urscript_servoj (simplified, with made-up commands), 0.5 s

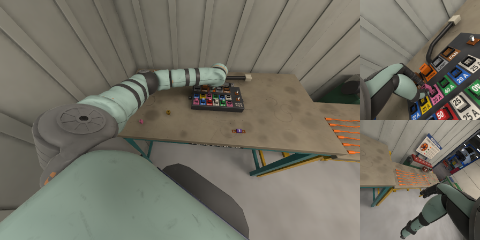R joints 110 123 -88 121 -121 93 -161, 356 -473 377, 0 0 -100, 91 -42 0, 81, tips 13 -10 103, 18 89 104, 3 90 105. L joints 60 39 -58 80 62 -99 114, 600 212 83, 2 1 -100, -84 -54 -2, 3, tips 14 -27 104, 14 -47 106, 5 -38 52. Torso joints 337. Base. Camera 73 41 575, 44 33 -83, 57 -82 -3
right: servoj([1.9274, 2.1399, -1.5278, 2.1139, -2.1199, 1.6240, -2.8084])
right: rq_move(0)
right: set_thumb([0.013, -0.010, 0.103])
right: set_index([0.018, 0.089, 0.104])
right: set_middle([0.003, 0.090, 0.105])
left: servoj([1.0533, 0.6872, -1.0132, 1.3910, 1.0738, -1.7253, 1.9841])
left: rq_move(247)
left: set_thumb([0.014, -0.027, 0.104])
left: set_index([0.014, -0.047, 0.106])
left: set_middle([0.005, -0.038, 0.052])
set_torso([0.337])
set_base([0.000, 0.000, 0.0000])

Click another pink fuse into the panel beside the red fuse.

right: servoj([1.9271, 2.1382, -1.5282, 2.1129, -2.1202, 1.6238, -2.8078])
left: servoj([1.0377, 0.6664, -1.0273, 1.3609, 1.0339, -1.6940, 1.9859])
left: rq_move(255)
left: set_thumb([0.016, -0.041, 0.100])
left: set_index([0.016, -0.032, 0.100])
set_base([0.000, 0.000, -0.0001])
